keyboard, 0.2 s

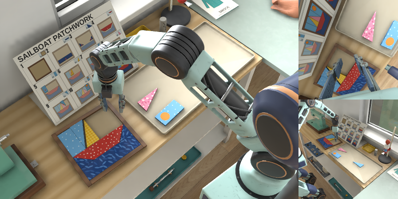R -142 1098 711, 0 100 0, 100 0 -10, 47. Base. Camera 1177, -1 83 56, 100 1 0

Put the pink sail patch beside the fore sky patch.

> d52 f4 w32 e13
